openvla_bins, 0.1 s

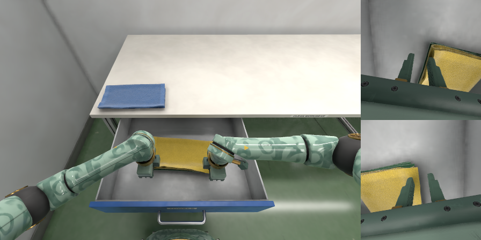R 126 213 614, -1 62 79, -1 79 -62, 28. L -119 204 620, 1 61 79, 1 -79 61, 28. Base. Head 0 52. Camera 1322, 0 -62 -79

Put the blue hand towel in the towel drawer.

128 123 123 128 128 128 65 128 123 124 128 128 128 64 128 128 128 128 128
